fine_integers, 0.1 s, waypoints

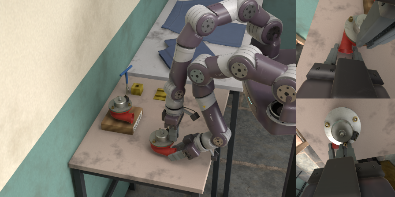R 406 -35 81, 0 0 -100, -37 -93 0, 14. L 407 3 27, 74 -29 -61, -38 -93 -1, 46. Base. Camera 506 1338 1269, 0 -81 -59, -100 2 -3
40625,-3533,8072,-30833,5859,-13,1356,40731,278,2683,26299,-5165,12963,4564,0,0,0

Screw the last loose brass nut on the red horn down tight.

40616,-4482,8101,-30430,-7515,11,1356,40730,320,2645,26393,-5000,12899,3802,-39,29,10
